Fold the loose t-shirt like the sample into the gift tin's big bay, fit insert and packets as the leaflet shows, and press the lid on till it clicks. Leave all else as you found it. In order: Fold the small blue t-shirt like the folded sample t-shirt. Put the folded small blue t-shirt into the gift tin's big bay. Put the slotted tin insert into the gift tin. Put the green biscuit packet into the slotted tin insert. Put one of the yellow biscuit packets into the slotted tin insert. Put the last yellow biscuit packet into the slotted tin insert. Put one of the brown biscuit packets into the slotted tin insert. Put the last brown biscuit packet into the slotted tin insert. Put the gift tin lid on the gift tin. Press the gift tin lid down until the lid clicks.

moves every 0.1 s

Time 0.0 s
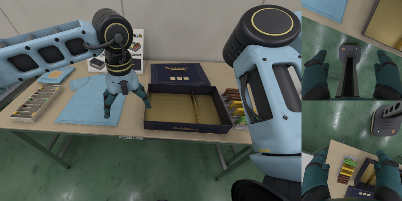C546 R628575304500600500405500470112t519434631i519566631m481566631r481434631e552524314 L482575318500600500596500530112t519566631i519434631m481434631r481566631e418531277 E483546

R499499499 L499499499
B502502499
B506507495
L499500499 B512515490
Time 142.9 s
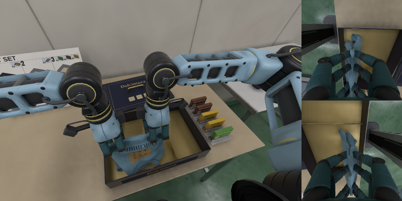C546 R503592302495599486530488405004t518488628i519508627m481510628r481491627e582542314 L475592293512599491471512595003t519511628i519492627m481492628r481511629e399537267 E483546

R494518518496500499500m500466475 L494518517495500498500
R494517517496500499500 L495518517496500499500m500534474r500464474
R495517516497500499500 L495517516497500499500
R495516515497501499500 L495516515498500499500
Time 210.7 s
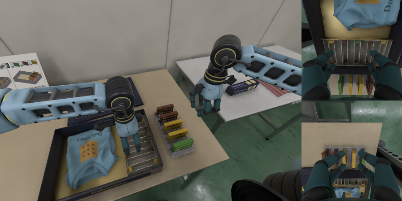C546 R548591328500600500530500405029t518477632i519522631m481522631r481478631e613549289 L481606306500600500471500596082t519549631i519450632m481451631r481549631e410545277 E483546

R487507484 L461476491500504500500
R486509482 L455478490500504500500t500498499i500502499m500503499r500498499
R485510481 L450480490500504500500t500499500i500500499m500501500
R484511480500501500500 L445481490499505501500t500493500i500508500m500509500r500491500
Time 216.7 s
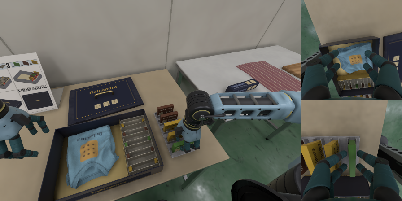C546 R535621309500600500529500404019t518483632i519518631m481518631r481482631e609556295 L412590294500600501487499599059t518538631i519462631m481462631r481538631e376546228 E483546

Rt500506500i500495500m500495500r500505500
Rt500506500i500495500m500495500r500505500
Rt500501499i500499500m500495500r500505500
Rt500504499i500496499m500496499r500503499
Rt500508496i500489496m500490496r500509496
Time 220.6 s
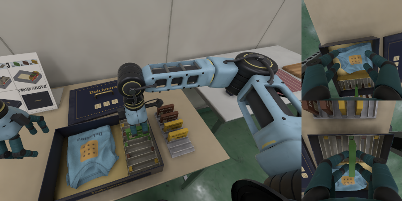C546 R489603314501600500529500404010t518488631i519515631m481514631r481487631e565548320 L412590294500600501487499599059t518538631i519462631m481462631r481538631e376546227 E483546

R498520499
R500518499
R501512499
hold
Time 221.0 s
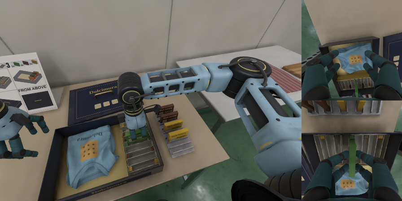C546 R488610314500600500529500404010t518488631i519515631m481514631r481487631e564551320 L412590294500600501487499599059t518538631i519462631m481462631r481538631e376546227 E483546

R501502499t500510496m500483492
hold
hold
R501499500
R501500500
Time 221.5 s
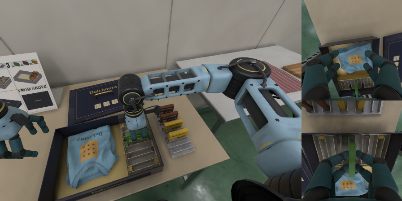C546 R488610314500600500529500404010t518488631i519515631m481514631r481487631e564551320 L412590294500600501487499599059t518538631i519462631m481462631r481538631e376546227 E483546

R501502500
R501504499500499500500
R501505499500498500500
R500505499
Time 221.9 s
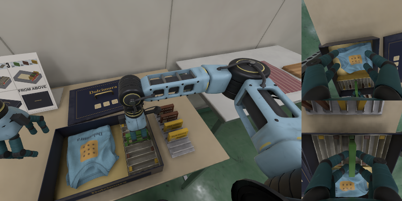C546 R488611314500600500531500405010t518488631i519515631m481514631r481487631e564552320 L412590294500600501487499599059t518538631i519462631m481462631r481538631e376546227 E483546

R500506500
R501506500500499500500
R501507499
R502507499
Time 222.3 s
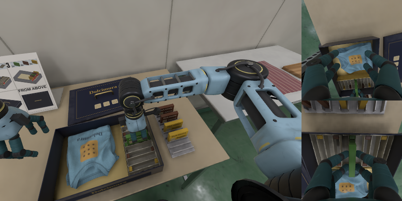C546 R488614314500600500532500405010t518488631i519515631m481514631r481487631e564553320 L412590294500600501487499599059t518538631i519462631m481462631r481538631e376546227 E483546

R501507499
R501506499
R501506499
R501507499
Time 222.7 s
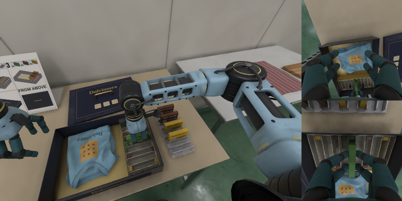C546 R488616314500600500532500405010t518488631i519515631m481514631r481487631e564554320 L412590294500600501487499599059t518538631i519462631m481462631r481538631e376546227 E483546

R501507499
R501507499t500509497i500482492r500515494
R501507499
R501507499
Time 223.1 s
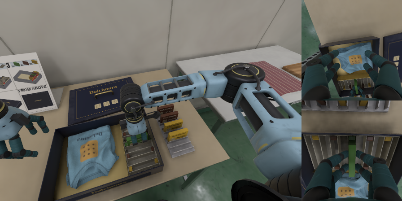C546 R488619314500600500532500405011t518488631i519514631m481513631r481487631e563555320 L412590294500600501487499599059t518538631i519462631m481462631r481538631e376546227 E483546

R501507500
R501507500
hold
R501503499
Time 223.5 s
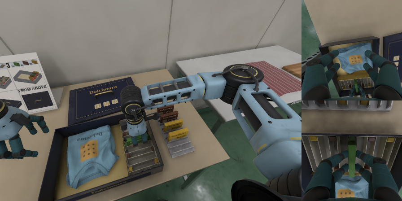C546 R488621314500600500532500405011t518488631i519514631m481513631r481487631e563556320 L412590294500600501487499599059t518538631i519462631m481462631r481538631e376546227 E483546

R501499499
hold
hold
hold
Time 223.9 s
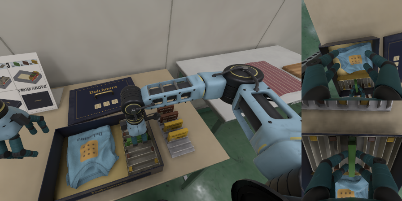C546 R488621314500600500532500405011t518488631i519514631m481513631r481487631e563556320 L412590294500600501487500599059t518538631i519462631m481462631r481538631e376546227 E483546

hold
R501500499
Rt500508497i500486494m500487494r500512495
Rt500503499i500495498m500495498r500505498
Rt500499500i500501500m500501500r500499500
Rt500497500i500503500m500503500r500497500
Rt500495500i500505500m500505500r500495500
Rt500492500i500506500m500506500r500493500
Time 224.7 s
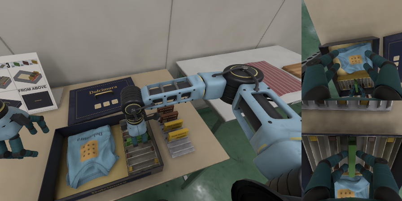C546 R488621314500600500532500405017t518485631i519517631m481516631r481484631e563556320 L412590294500600501487499599059t518538631i519462631m481462631r481538631e376546227 E483546

Rt500494500i500504500r500496500
Rt500497500i500501500m500502500
hold
hold
hold
Rt500501500
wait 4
R502499499
hold
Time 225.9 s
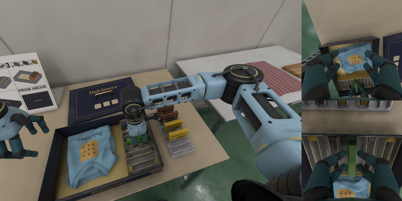C546 R488621314500600500532500405024t518480632i519520631m481520631r481480631e563556320 L412590294500600501487499599059t518538631i519462631m481462631r481538631e376546227 E483546

R502499500
hold
hold
hold
R501493499
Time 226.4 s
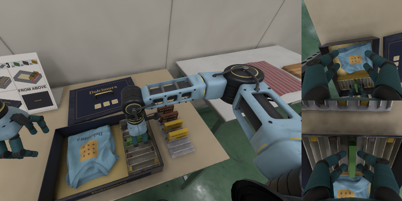C546 R488621314500600500532500405024t518480632i519520631m481520631r481480631e564556320 L412590294500600501487499599059t518538631i519462631m481462631r481538631e376546227 E483546

R501485499t500499500
R502479499
R505477500
R516478502500501500500
